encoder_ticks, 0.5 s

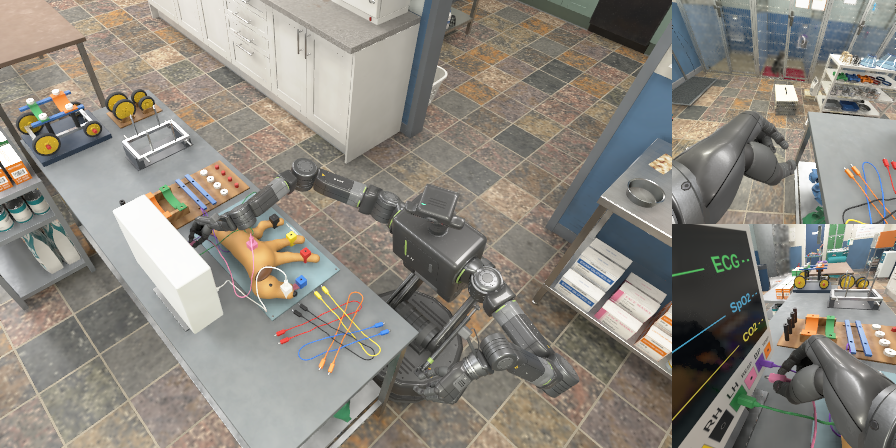R joints 124 61 -108 76 -133 70 -57, 677 -566 160, 68 -5 -74, 1 -100 8, 1, tips 15 35 125, 16 58 126, 7 45 63, -10 43 56, -22 42 51. L joints 89 75 -36 113 89 -78 71, 502 301 251, 23 -62 -75, -94 -34 -1, 9, tips 15 -30 124, 15 -64 125, 6 -43 74, -10 -40 66, -22 -39 60. Torso joints 151. Base. Camera 1024 459 1446, -46 -45 -76, -74 68 5
3464,2746,824,2909,534,2843,1403,1,15,35,125,16,58,126,7,45,63,-10,43,56,-22,42,51,3062,2903,1639,3333,3056,1166,2861,9,15,-30,124,15,-64,125,6,-43,74,-10,-40,66,-22,-39,60,151,0,0,2048

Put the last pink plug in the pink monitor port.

3423,2717,820,2863,520,2805,1432,0,17,49,121,18,44,121,7,45,63,-10,43,56,-21,41,52,3062,2904,1639,3334,3057,1166,2862,10,15,-29,125,15,-65,125,6,-43,75,-10,-40,66,-21,-39,60,152,0,0,2048
